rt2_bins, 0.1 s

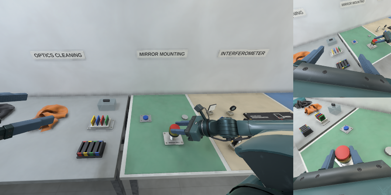R 377 -317 94, 72 42 -55, 51 -86 0, 45. L 434 136 336, 59 -65 -48, -80 -55 -24, 110. Base. Camera 108 -36 529, 74 -34 -58, -42 -91 0

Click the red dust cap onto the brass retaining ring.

0 128 128 130 128 128 128 170 128 128 128 128 128 128 0 128 128 128
